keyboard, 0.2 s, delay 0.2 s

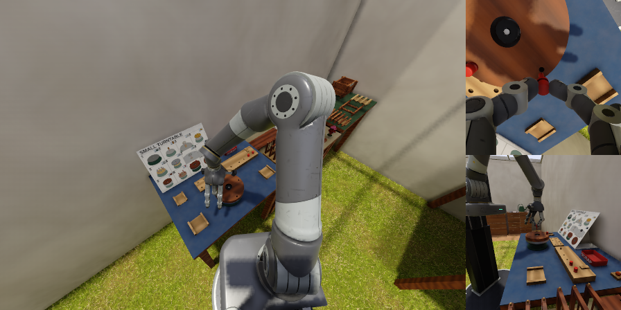R -83 740 412, 0 100 -5, -11 -5 -99, 9, tips 0 -17 175, 30 99 175, 0 16 177, -30 99 175. Base. Camera 1702, 0 75 66, 100 0 0

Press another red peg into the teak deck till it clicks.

> x9
